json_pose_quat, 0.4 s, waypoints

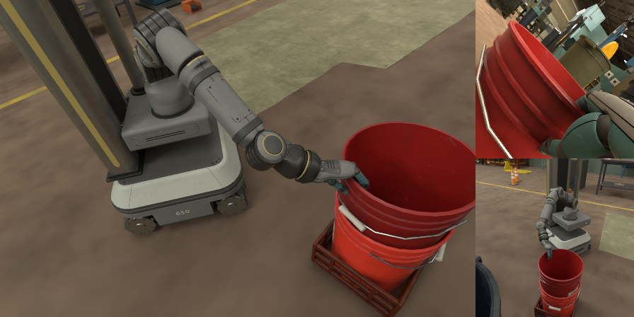R 448 -474 400, 36 -10 -93, 89 -26 38, 2, tips 12 33 104, 16 45 104, 3 50 104. Camera 224 -796 886, 1 71 -71, 98 -16 -15
{"arm": {"position": [0.448, -0.474, 0.400], "rotation": [0.153, 0.785, 0.589, 0.115], "gripper": 0.002, "thumb": [0.012, 0.033, 0.104], "index": [0.016, 0.045, 0.104], "middle": [0.003, 0.050, 0.104]}}

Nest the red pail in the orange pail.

{"arm": {"position": [0.445, -0.474, 0.402], "rotation": [0.152, 0.777, 0.599, 0.119], "gripper": 0.012, "thumb": [0.013, 0.026, 0.104], "index": [0.017, 0.052, 0.104], "middle": [0.003, 0.058, 0.104]}}
